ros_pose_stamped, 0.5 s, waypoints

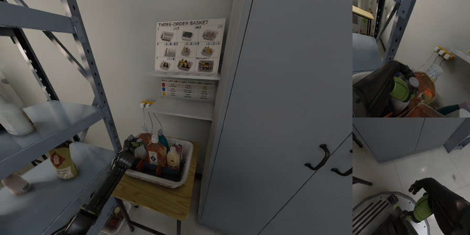R 84 -231 470, 12 50 -86, 32 -84 -45, 55, tips 15 12 124, 24 82 125, 6 82 125, -10 40 66, -21 39 59. L 710 155 928, 73 -52 -45, -59 -81 -3, 26, tips 15 -25 124, 23 -66 125, 7 -67 125, -10 -43 56, -22 -42 51. Base. Head -7 30. Camera 111 -11 1434, 86 -10 -50, -12 -99 0
right_pose: {position: {x: 0.0837, y: -0.2310, z: 0.4705}, orientation: {x: -0.954, y: -0.140, z: -0.098, w: 0.248}}
right_gripper: {position: 0.0550}
right_thumb: {thumb_x: 0.0151, thumb_y: 0.0120, thumb_z: 0.1241}
right_index: {index_x: 0.0240, index_y: 0.0818, index_z: 0.1254}
right_middle: {middle_x: 0.0063, middle_y: 0.0821, middle_z: 0.1254}
right_ring: {ring_x: -0.0098, ring_y: 0.0403, ring_z: 0.0660}
right_little: {little_x: -0.0215, little_y: 0.0389, little_z: 0.0594}
left_pose: {position: {x: 0.7097, y: 0.1548, z: 0.9282}, orientation: {x: 0.806, y: -0.273, z: 0.503, w: 0.150}}
left_gripper: {position: 0.0264}
left_thumb: {thumb_x: 0.0152, thumb_y: -0.0253, thumb_z: 0.1241}
left_index: {index_x: 0.0232, index_y: -0.0664, index_z: 0.1254}
left_middle: {middle_x: 0.0071, middle_y: -0.0670, middle_z: 0.1251}
left_ring: {ring_x: -0.0103, ring_y: -0.0431, ring_z: 0.0562}
left_little: {little_x: -0.0219, little_y: -0.0416, little_z: 0.0507}
base: {forward: 0.0000, left: 0.0000, turn_left: 0.000}
head: {pan: -0.121, tilt: 0.520}

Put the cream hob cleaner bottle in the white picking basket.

right_pose: {position: {x: 0.0836, y: -0.2311, z: 0.4705}, orientation: {x: -0.954, y: -0.140, z: -0.098, w: 0.248}}
right_thumb: {thumb_x: 0.0155, thumb_y: 0.0117, thumb_z: 0.1241}
right_index: {index_x: 0.0240, index_y: 0.0822, index_z: 0.1254}
right_middle: {middle_x: 0.0063, middle_y: 0.0822, middle_z: 0.1255}
right_ring: {ring_x: -0.0099, ring_y: 0.0401, ring_z: 0.0653}
right_little: {little_x: -0.0213, little_y: 0.0389, little_z: 0.0595}
left_pose: {position: {x: 0.7093, y: 0.1547, z: 0.9282}, orientation: {x: 0.806, y: -0.273, z: 0.504, w: 0.150}}
left_gripper: {position: 0.0463}
left_thumb: {thumb_x: 0.0151, thumb_y: -0.0125, thumb_z: 0.1242}
left_index: {index_x: 0.0228, index_y: -0.0800, index_z: 0.1256}
left_middle: {middle_x: 0.0068, middle_y: -0.0808, middle_z: 0.1252}
left_ring: {ring_x: -0.0103, ring_y: -0.0421, ring_z: 0.0582}
left_little: {little_x: -0.0219, little_y: -0.0406, little_z: 0.0527}
